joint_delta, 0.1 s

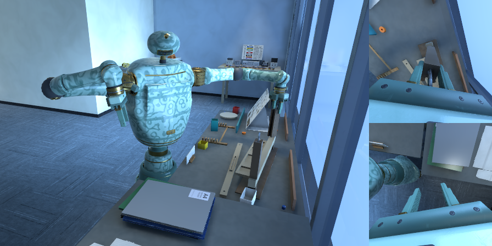R joints 44 93 -13 135 149 -116 28, 320 -340 381, 10 16 -98, 84 -55 0, 51. L joints 94 88 -85 73 126 -111 108, 382 651 272, 0 0 -100, 100 -7 0, 35. Torso joints 318. Base. Camera 1264 -718 744, -76 55 -35, 59 81 2

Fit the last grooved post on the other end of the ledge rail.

R500502498499499503497500 L497499504501501498597490 B500500500
